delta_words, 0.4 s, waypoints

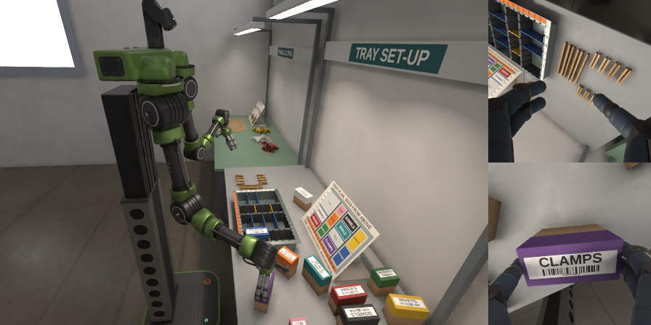R 102 841 629, 0 100 0, -31 0 -95, 110, tips 0 -63 146, 12 65 147, -12 65 147. L -68 656 1532, 39 84 -38, -29 50 82, 59, tips 0 39 145, 12 -38 147, -12 -38 146. Base. Camera 1791, 1 45 89, 100 -2 0

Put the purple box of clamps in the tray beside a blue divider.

R left 2 up 78 away 15 cw 1 tipright 1 close 15t500520502i500482502m500482502 L right 0 open 1t500500500i500500500m500500500 B500500500
